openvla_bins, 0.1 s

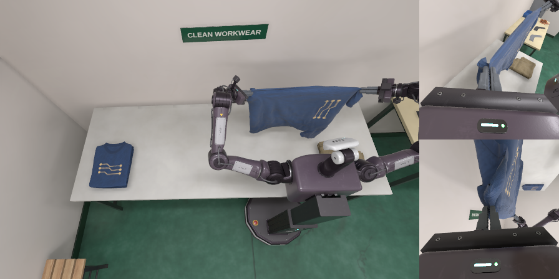R 794 -255 1137, -76 -15 64, -34 92 -19, 3. L 212 -244 1153, 79 -18 59, 51 72 -47, 2. Base. Camera 1554, -4 -44 -90

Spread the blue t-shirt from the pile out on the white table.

128 128 128 128 128 128 12 128 128 127 128 128 128 9 119 134 128
